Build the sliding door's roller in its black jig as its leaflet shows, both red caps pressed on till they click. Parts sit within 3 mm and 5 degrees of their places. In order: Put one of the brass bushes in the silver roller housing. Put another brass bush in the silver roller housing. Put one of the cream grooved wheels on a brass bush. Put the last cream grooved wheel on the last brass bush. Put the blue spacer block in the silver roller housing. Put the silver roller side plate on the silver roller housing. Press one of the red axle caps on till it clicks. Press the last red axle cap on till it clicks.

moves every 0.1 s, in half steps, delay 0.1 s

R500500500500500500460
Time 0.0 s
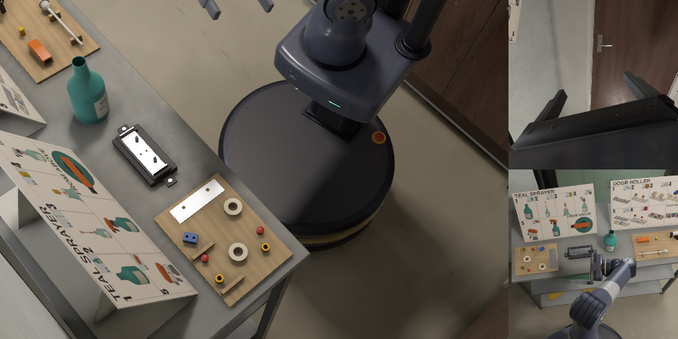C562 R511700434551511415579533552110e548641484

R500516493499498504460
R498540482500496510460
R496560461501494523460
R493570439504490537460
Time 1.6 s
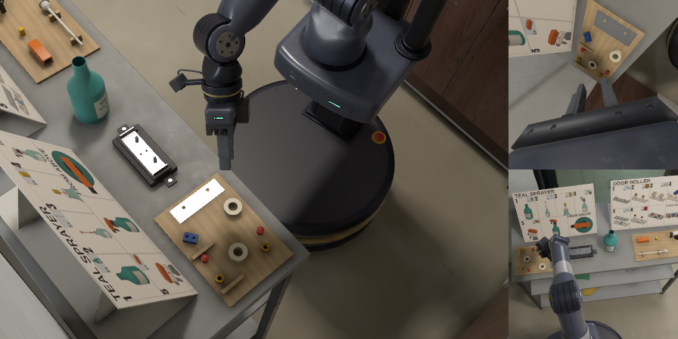C562 R506741378507586450510549587030e549644462

R496524453518508527500
R498522457519508525500
R496520461519510522500
R497522459519510522500
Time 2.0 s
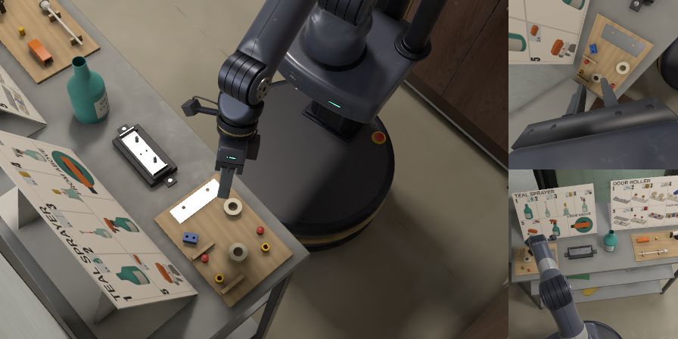C562 R505747368487592464507537593030e550646453

R496524456520510524500
R497526452522512528500
R497532444526516530500
R496536439527520531500
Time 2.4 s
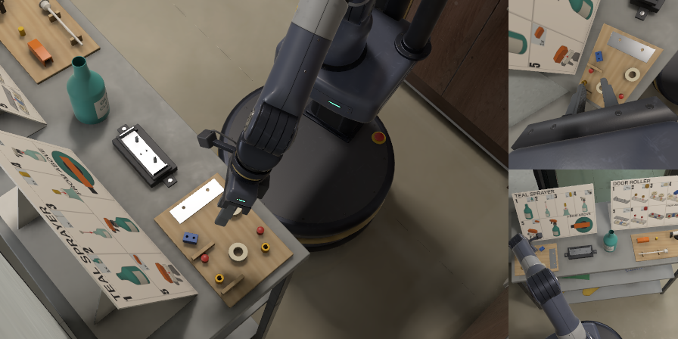C562 R505753357468593481509523597030e550652439

R496538439527520531500
R497536444526518530500
R499538453523518526500
R499542456521518522500
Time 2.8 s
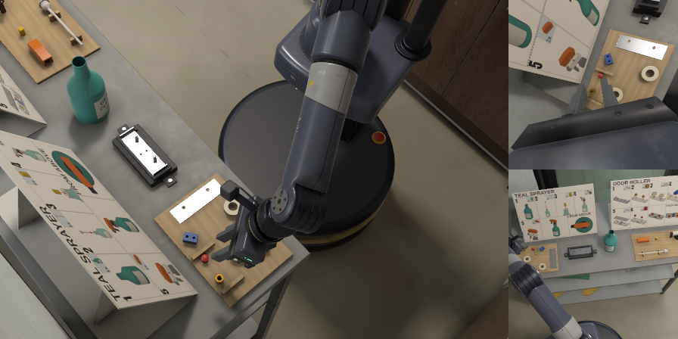C562 R504761345447585505520506598030e552669418

R497538469514512515500
R497530486506506509500
R498518499
hold
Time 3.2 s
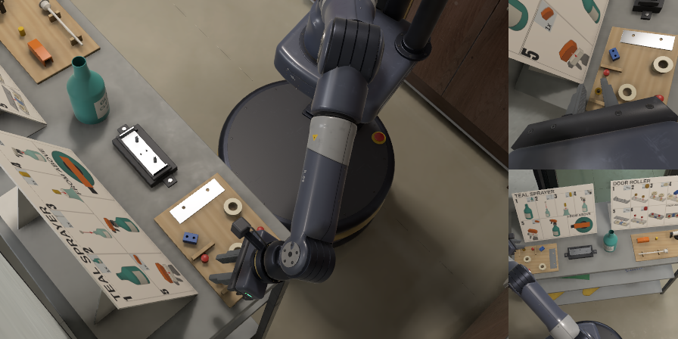C562 R504769339440578518528500596030e554686405

hold
hold
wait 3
R499496504
hold
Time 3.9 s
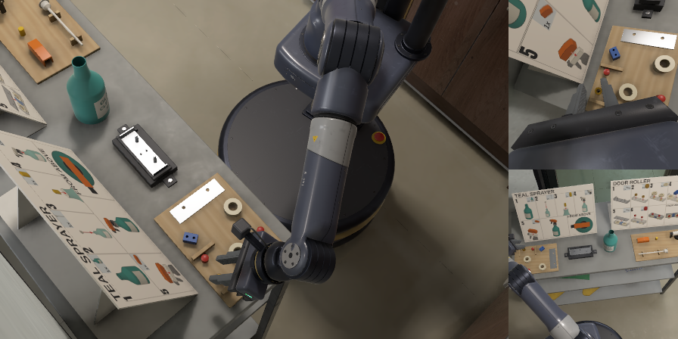C562 R504769339440578517528500596030e554686405

hold
hold
R501528503500498500500
R502554504
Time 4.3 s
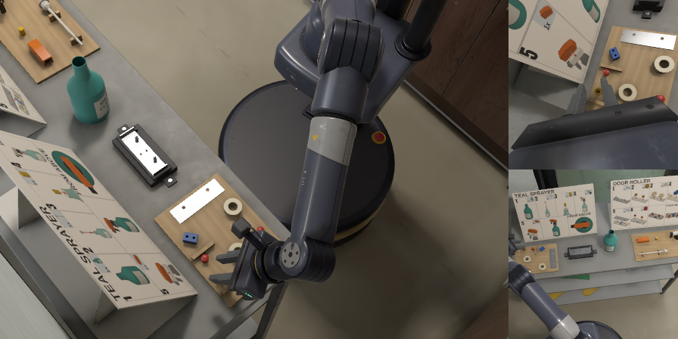C562 R504770339440578517527500596030e554686405

R502556504
R501540503
R501518503500500500500
R501504503
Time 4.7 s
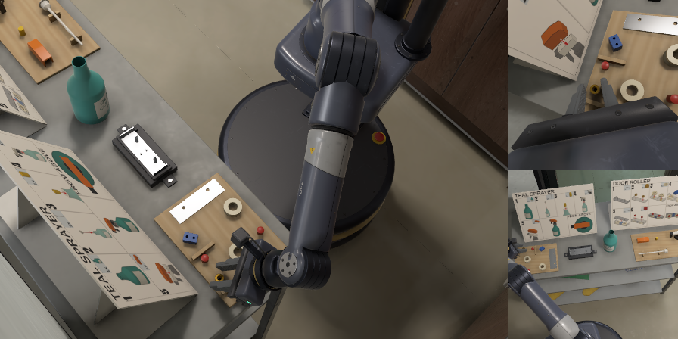C562 R504781339440578517527500596030e553691402

hold
hold
R499498502500500500478
hold
hold
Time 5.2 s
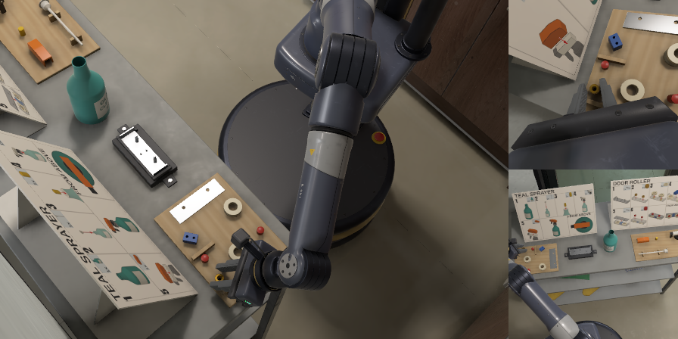C562 R504781339440578517527500596022e553692402

hold
hold
hold
R501492503
R499480504
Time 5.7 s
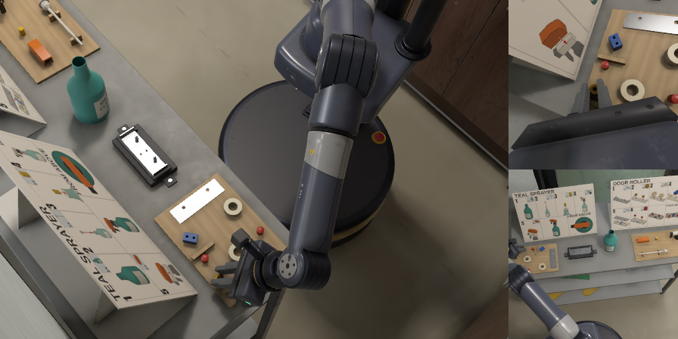C562 R504781339440578517527500596017e553692402

R493464514500498500500
R482450534500496500500
R470448554500492500500
R459458574500490500500
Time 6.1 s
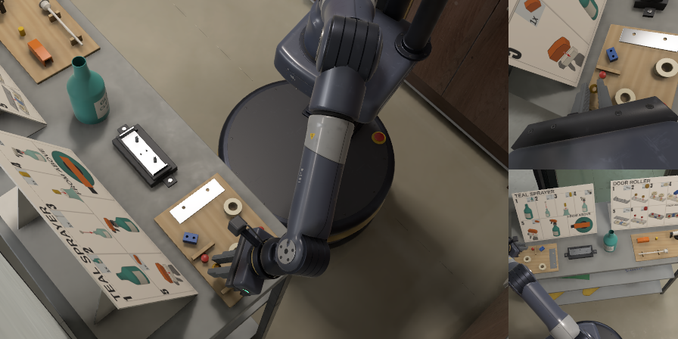C562 R502773344439578516524500597017e553685406

R453470586501488498500
R449478591501488498500
R447484595500488500500
R448488593500488500500
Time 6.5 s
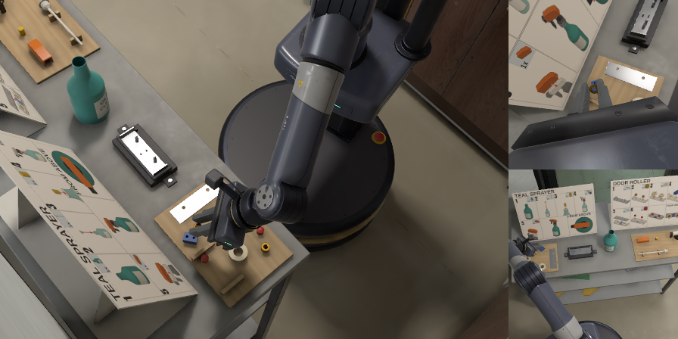C562 R491767362438578510515499599017e549669418

R449492591500488500500
R447494595500486500500
R448498593500486500500
R450502594500488500500
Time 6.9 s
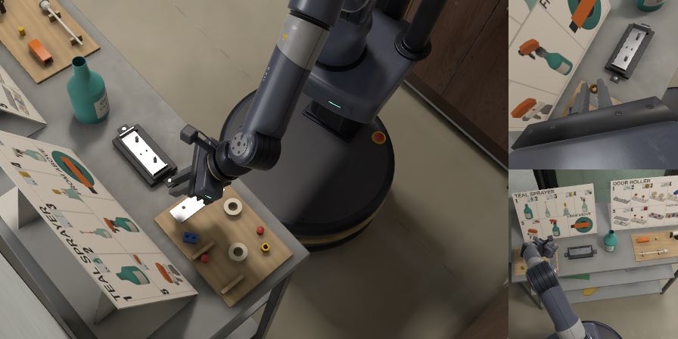C562 R480766381438578504505499600017e544659431

R453508586500488500500
R457512577500490500500
R469516559500492500500
R483518535
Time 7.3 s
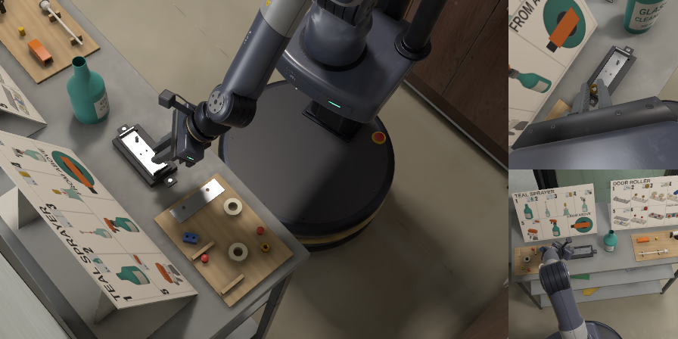C562 R470768399438579498496499600017e539655442

R494514513
hold
hold
hold
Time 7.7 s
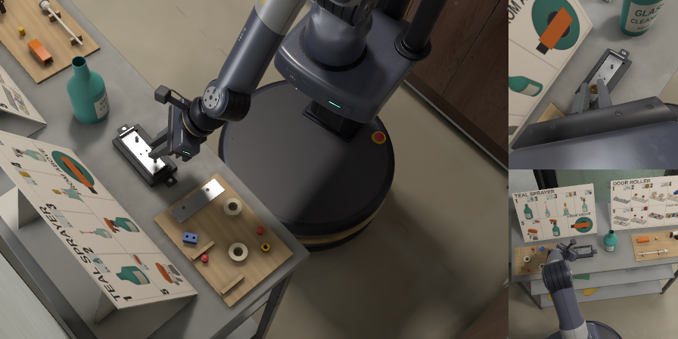C562 R469770402438579498495499600017e536655443

R500500500
R498504499499500502500
R498506499
R500508500
R500510500
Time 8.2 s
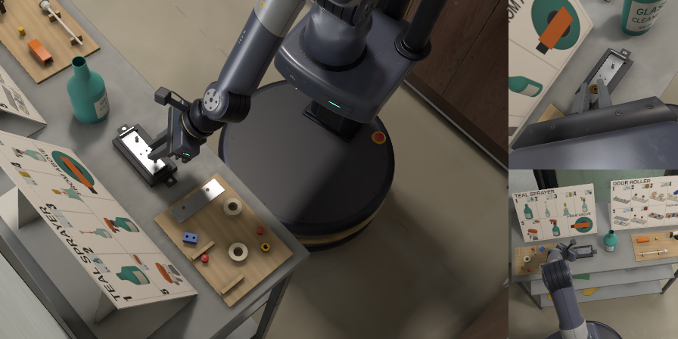C562 R468771401438578497495500600017e536656442

R499510502
R501510503
R501510503
R499510502
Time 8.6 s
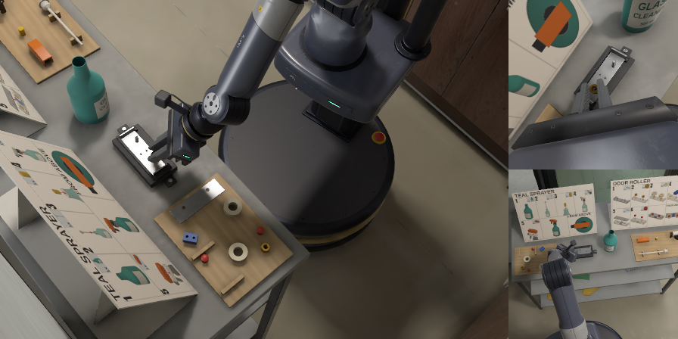C562 R468774401438578497495500600017e535657441

R499508502
R502508501
R502510501
R499510502
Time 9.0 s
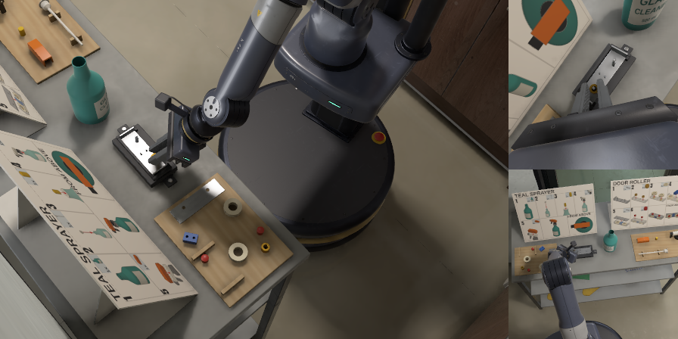C562 R468776401438578497495500600017e534658440

R499510502
R502506501
R502502501
hold
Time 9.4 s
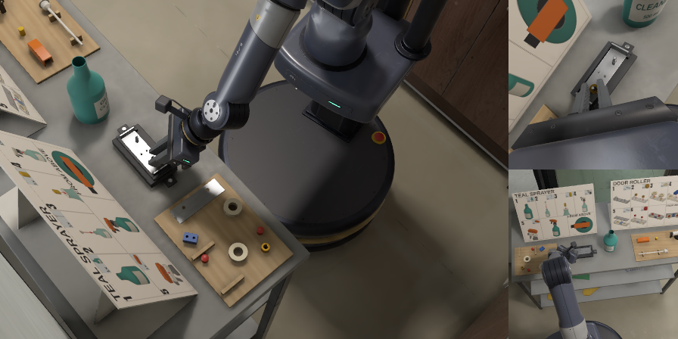C562 R468778401438578497495500600017e533659438

hold
R499502502
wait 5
R501474503
R501450503
R502458501
hold
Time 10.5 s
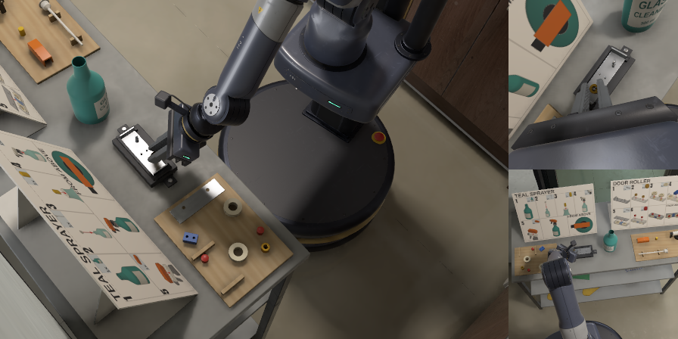C562 R468773401438578497495500600017e535656441

hold
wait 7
R499500502
R499504502
R499508502
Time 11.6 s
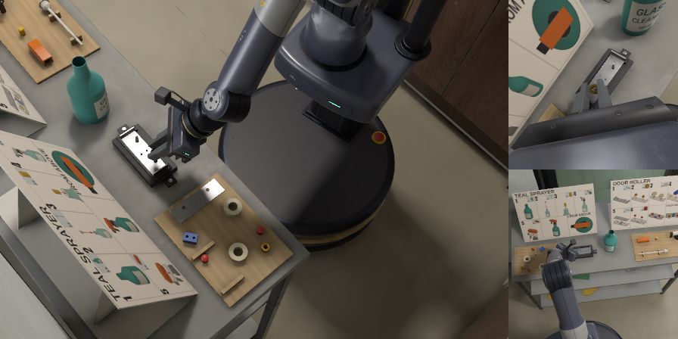C562 R468771401438578497495500600017e536656442

R499508502
R501508503
R502510501
R502510501
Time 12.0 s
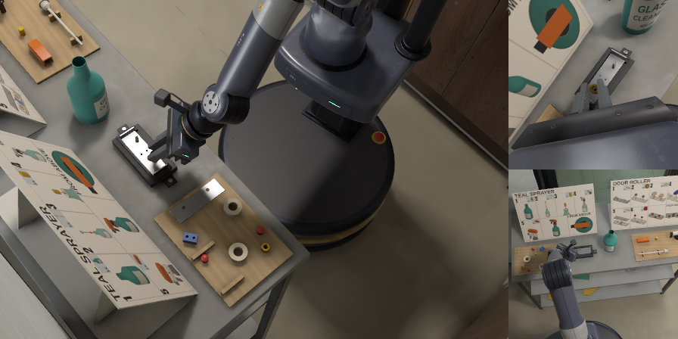C562 R468773401438578497495500600017e535657441

R500508500
R499508502
R501508503
R501510503
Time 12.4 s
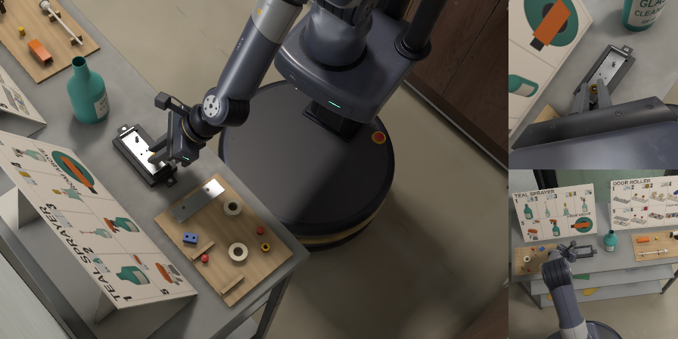C562 R468775401438578497495500600017e534658440

R502510501
R500510500
R500506500
hold
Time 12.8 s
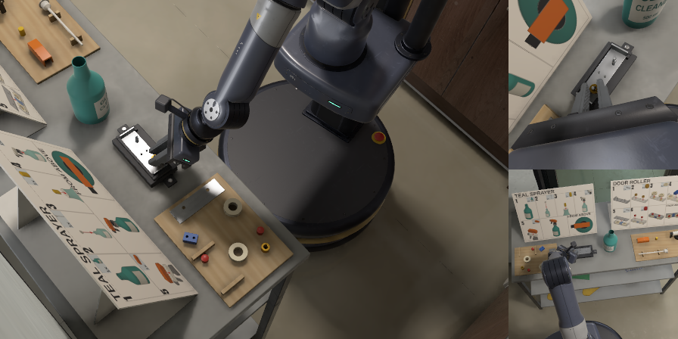C562 R468778401438578497495500600017e533659439

R501500503
hold
hold
R501500503500500500513
hold
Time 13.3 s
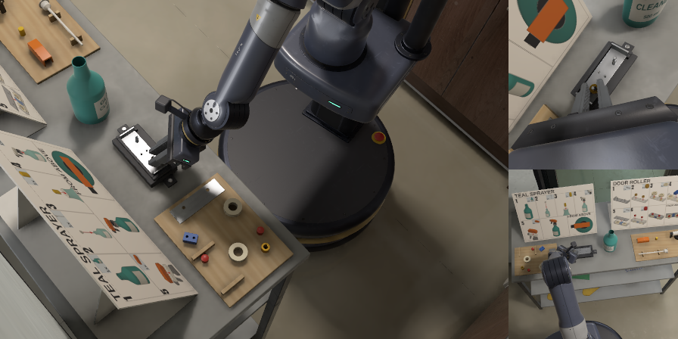C562 R468778401438578497495500600017e533659439

R500500500
hold
R500492500
R501480503
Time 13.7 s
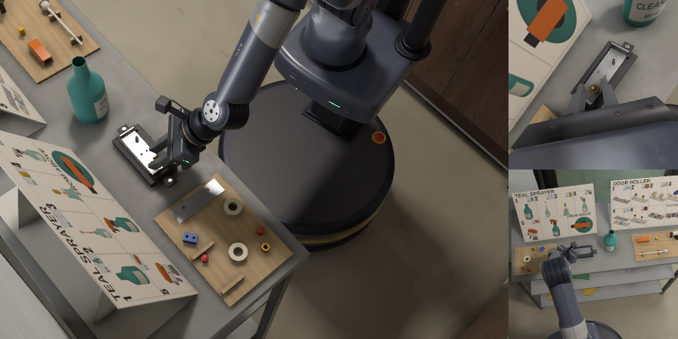C562 R468778401438578497495500600030e533659438

R513468492500496500500
R535462473500490500500
R559464456500484500500
R575472445500480500500
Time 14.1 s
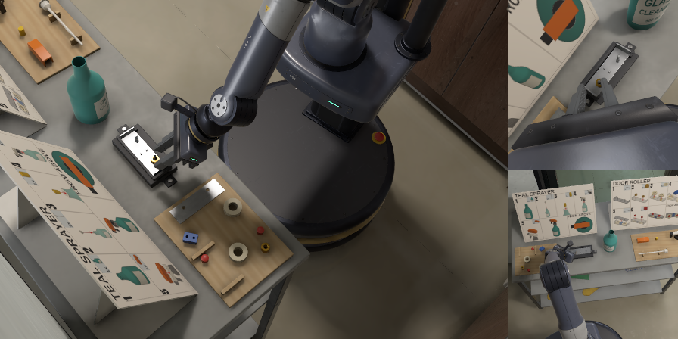C562 R473771397438578494490500600030e537656441

R580482436500476500500
R580490436500476500500
R582492437500476500500
R584494434500476500500
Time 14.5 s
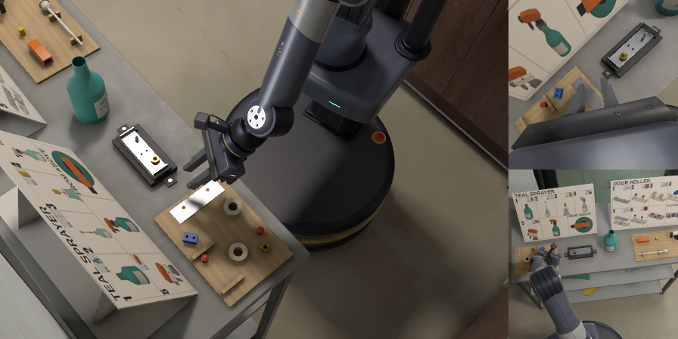C562 R491768384439578484473499596030e547653440

R585498433500476500500
R583502436500476500500
R582504437498476499500
R581506435499476497500
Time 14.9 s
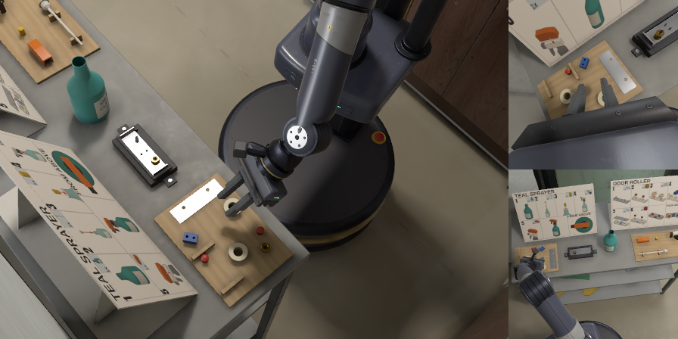C562 R509768369443578474457499590030e555654435

R578510440501478498500
R569516446500480500500
R551520462498486499500
R525520481498492499500
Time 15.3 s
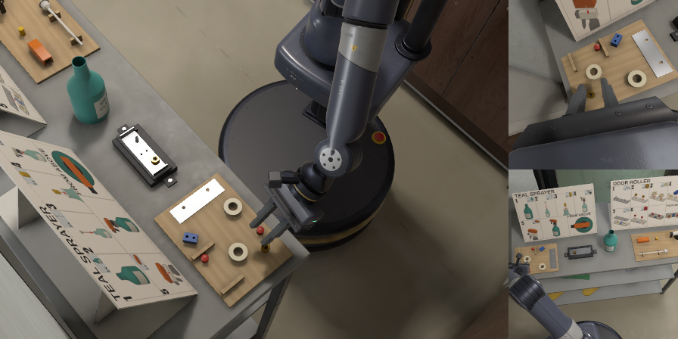C562 R525771356448578466443498582030e562657430

R509514494
hold
hold
hold
hold
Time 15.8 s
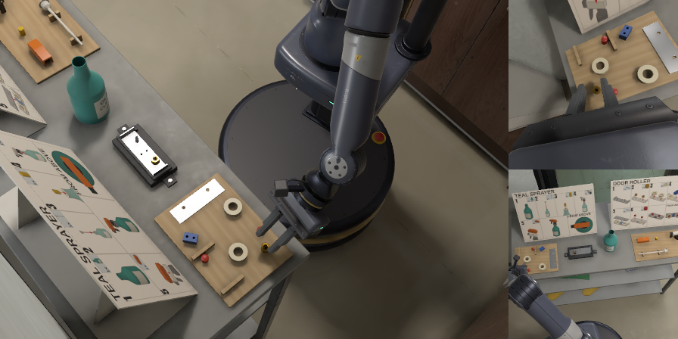C562 R528773355449578464441499581030e563659427

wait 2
R498498503
hold
R499498502
hold
R499502502
R499516502
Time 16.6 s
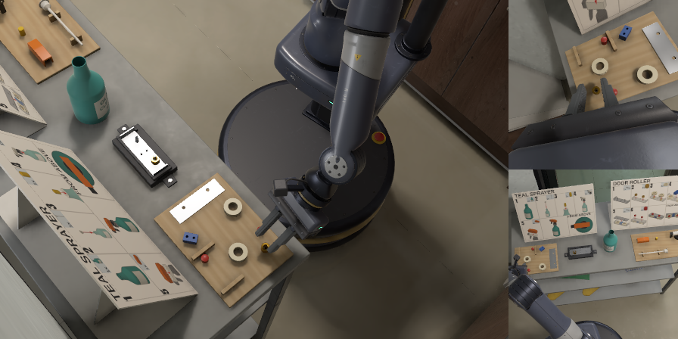C562 R527773355449578464441499581030e563659427

R500530500
R500534500
R499526502
R499514502
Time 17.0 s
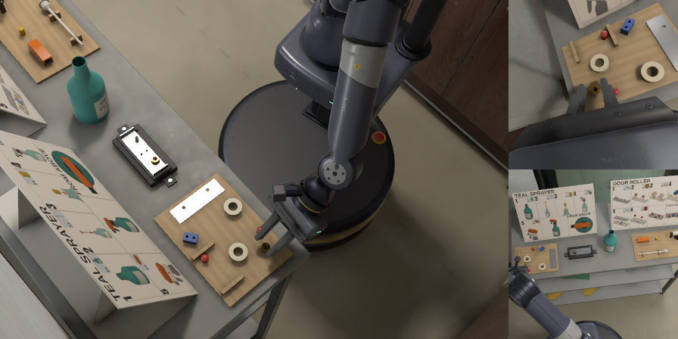C562 R527779354449578464442499581030e562662423

hold
R501498503
hold
hold
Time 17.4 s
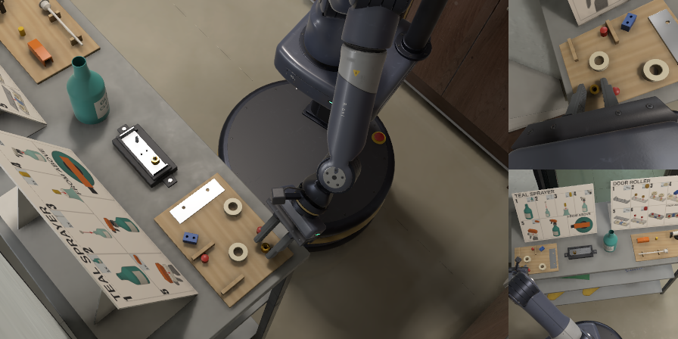C562 R527781355449578464441499581030e562663422

hold
R499498502500500500478
hold
hold
hold
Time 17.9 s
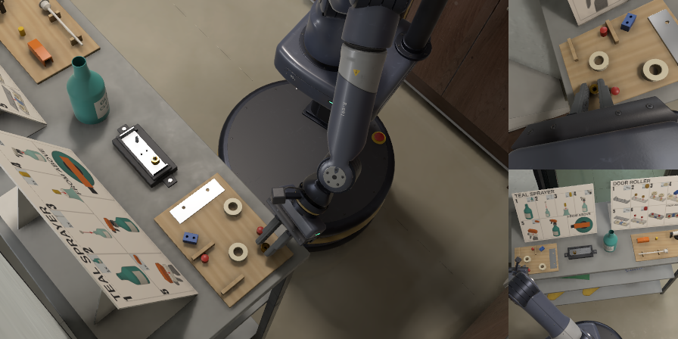C562 R527781355449578464441499581017e562663422

hold
hold
R499492502
R499480502
R486464513500504500500
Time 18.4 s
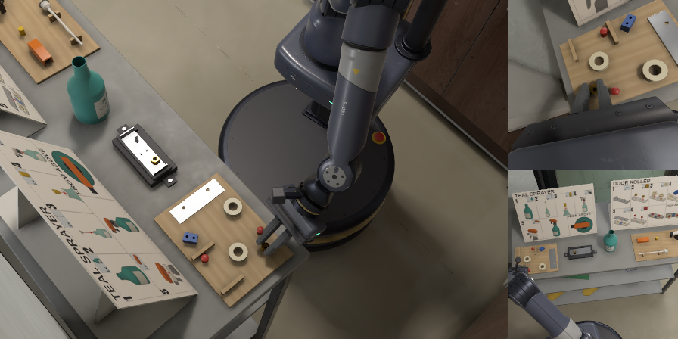C562 R527780355449578464441499581017e562663422

R466452532500510500500
R443450551500516500500
R428460562500520500500
R417470571500524500500
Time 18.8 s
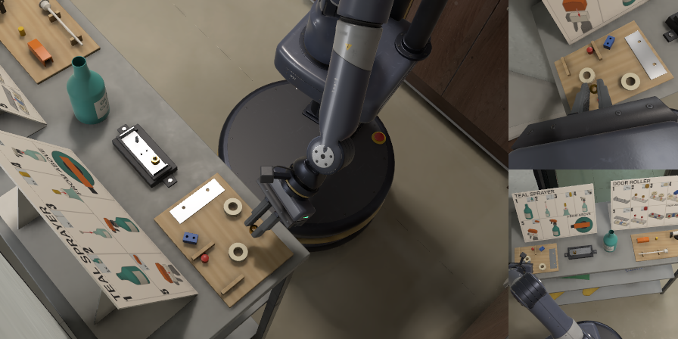C562 R519770362446578468448499586017e560657430

R415480575500526500500
R415486575502526501500
R413488574502526501500
R416490573500524500500
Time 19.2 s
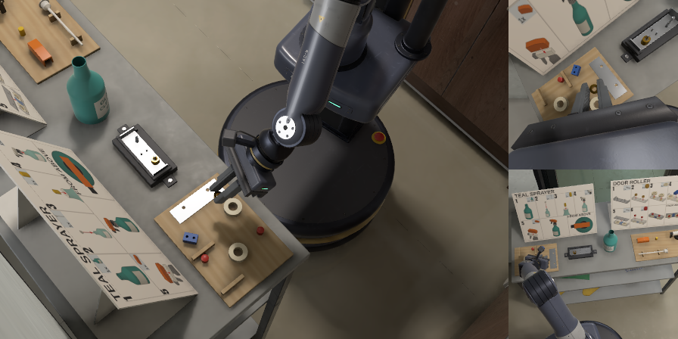C562 R500766377441578479465499594017e553652438

R415492575499526502500
R415496575499526502500
R413500574502526501500
R412502575502526501500
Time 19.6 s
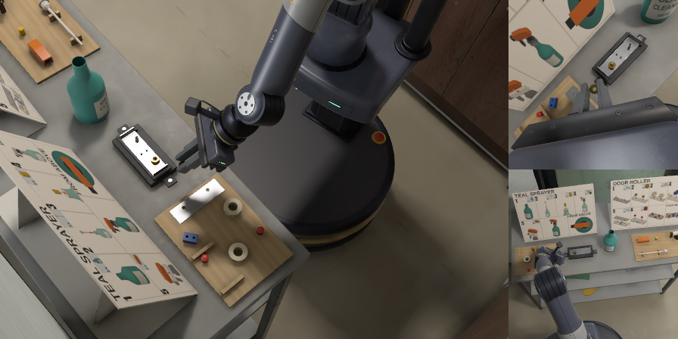C562 R481765393438578490483500599017e546651443

R415504575500526500500
R421508569499524502500
R428514562499520502500
R445518547502516501500
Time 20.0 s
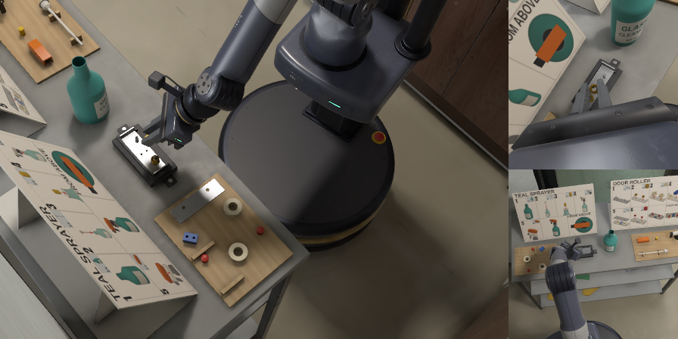C562 R463767409437578502502499600017e536653447

R470518526
R489514509500504500500
hold
hold
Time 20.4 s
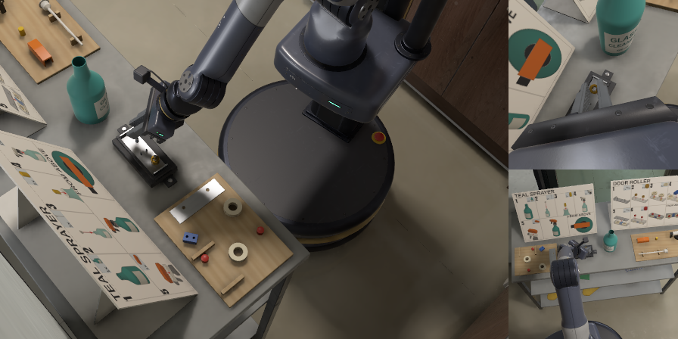C562 R457771414438578506508499600017e531656446

hold
hold
R502500501
R503500499
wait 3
R502500501
R502502501
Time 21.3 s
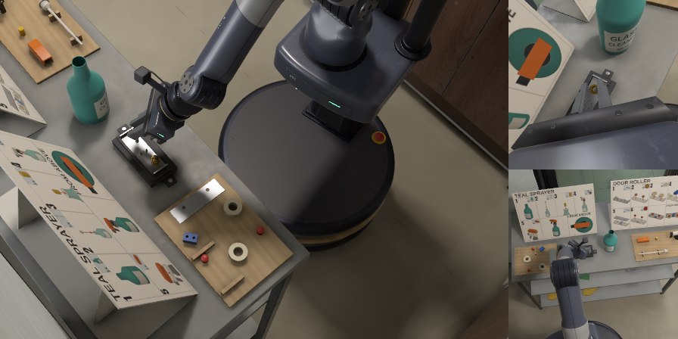C562 R457771413438578506508499600017e531656446

R501506503
R499508502
R500508500
R500508500
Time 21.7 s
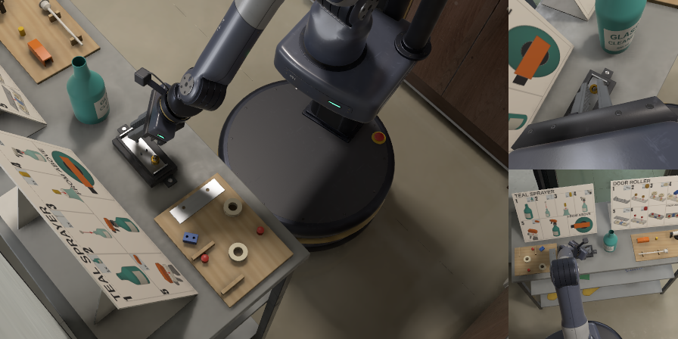C562 R457772414438578506508499600017e530657446

R502510501
R501510503
R501508503
R501508503
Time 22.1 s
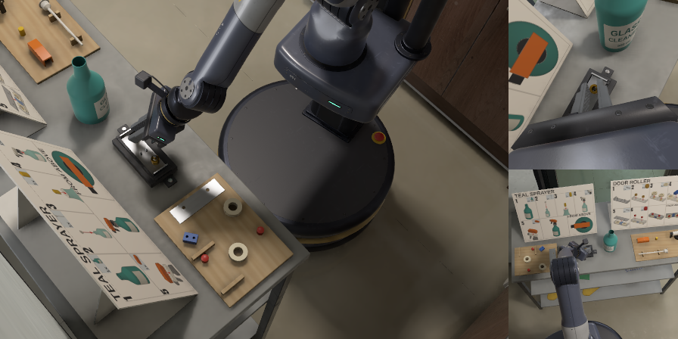C562 R457774414438578506508499600017e529658444

R500510500
R500510500
R500508500
R501508503
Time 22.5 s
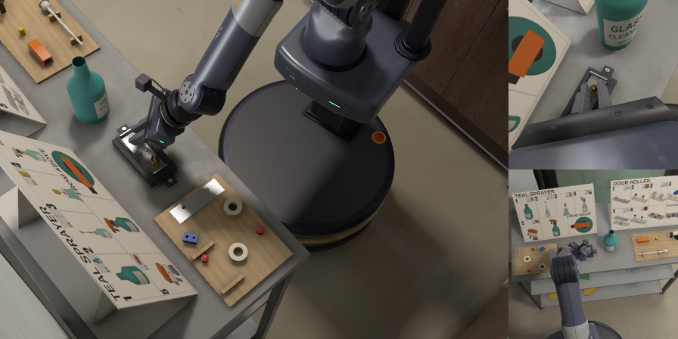C562 R457777413438578506508499600017e528659443

R501506503
hold
hold
R502500501500500500533
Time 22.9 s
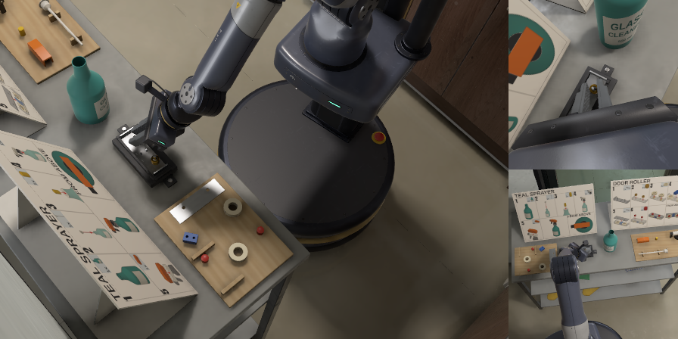C562 R457778414438578506508499600017e527660443

hold
hold
hold
hold
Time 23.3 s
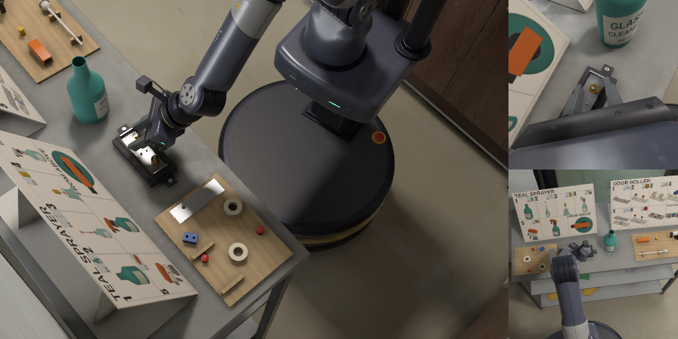C562 R458778414438578506508499600043e527660443

hold
R500492500
R500482500
R515468493500498500500
